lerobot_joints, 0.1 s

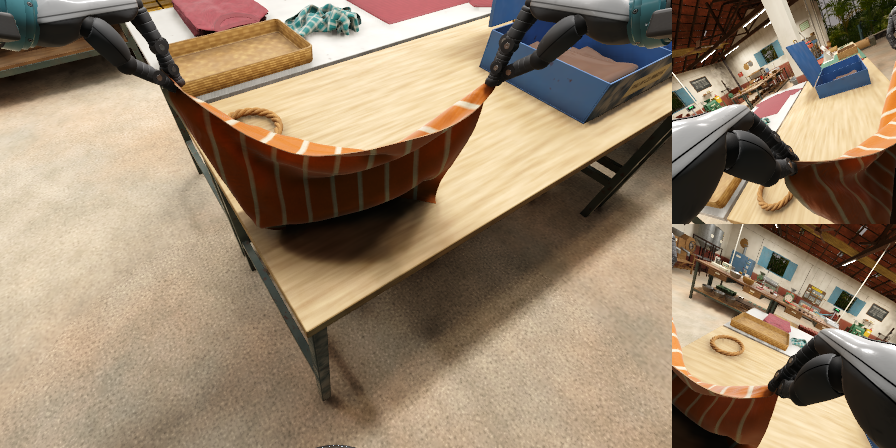R joints 77 58 -46 105 83 -59 22, 567 -208 298, 14 40 -90, 87 38 31, 0, tips 11 49 122, 22 46 124, 3 51 127. L joints 66 51 -30 107 77 -69 21, 562 211 299, 15 -40 -91, -88 37 -31, 0, tips 14 -43 124, 21 -48 125, 4 -45 125. Torso joints 269. Base. Head 0 52. Camera 158 0 516, 61 0 -79, 0 -100 0
{"right_j1.pos": 76.7, "right_j2.pos": 57.7, "right_j3.pos": -46.3, "right_j4.pos": 105.3, "right_j5.pos": 83.1, "right_j6.pos": -59.0, "right_j7.pos": 21.9, "right_grip.pos": 0, "right_thumb_x.pos": 10.8, "right_thumb_y.pos": 48.9, "right_thumb_z.pos": 122.1, "right_index_x.pos": 21.6, "right_index_y.pos": 46.1, "right_index_z.pos": 124.2, "right_middle_x.pos": 2.8, "right_middle_y.pos": 50.5, "right_middle_z.pos": 126.8, "left_j1.pos": 65.9, "left_j2.pos": 51.2, "left_j3.pos": -29.6, "left_j4.pos": 106.9, "left_j5.pos": 76.7, "left_j6.pos": -69.1, "left_j7.pos": 20.9, "left_grip.pos": 0, "left_thumb_x.pos": 14.0, "left_thumb_y.pos": -42.5, "left_thumb_z.pos": 123.6, "left_index_x.pos": 21.4, "left_index_y.pos": -48.3, "left_index_z.pos": 125.0, "left_middle_x.pos": 3.9, "left_middle_y.pos": -45.2, "left_middle_z.pos": 124.9, "t1.pos": 268.9, "forward.pos": 0.0, "left.pos": 0.0, "turn_left.pos": 0.0, "pan.pos": 0.0, "tilt.pos": 52.1}

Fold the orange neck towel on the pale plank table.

{"right_j1.pos": 76.7, "right_j2.pos": 58.3, "right_j3.pos": -46.0, "right_j4.pos": 105.9, "right_j5.pos": 83.3, "right_j6.pos": -59.1, "right_j7.pos": 22.2, "right_grip.pos": 0, "right_thumb_x.pos": 20.6, "right_thumb_y.pos": 82.7, "right_thumb_z.pos": 100.8, "right_index_x.pos": 17.3, "right_index_y.pos": 20.9, "right_index_z.pos": 108.5, "right_middle_x.pos": 5.0, "right_middle_y.pos": 33.0, "right_middle_z.pos": 116.2, "left_j1.pos": 66.5, "left_j2.pos": 51.1, "left_j3.pos": -29.6, "left_j4.pos": 106.7, "left_j5.pos": 76.9, "left_j6.pos": -69.5, "left_j7.pos": 21.0, "left_grip.pos": 0, "left_thumb_x.pos": 20.6, "left_thumb_y.pos": -80.2, "left_thumb_z.pos": 100.1, "left_index_x.pos": 17.5, "left_index_y.pos": -21.2, "left_index_z.pos": 109.3, "left_middle_x.pos": 6.1, "left_middle_y.pos": -31.9, "left_middle_z.pos": 116.2, "t1.pos": 268.9, "forward.pos": 0.1, "left.pos": -0.1, "turn_left.pos": 0.0, "pan.pos": 0.0, "tilt.pos": 52.1}
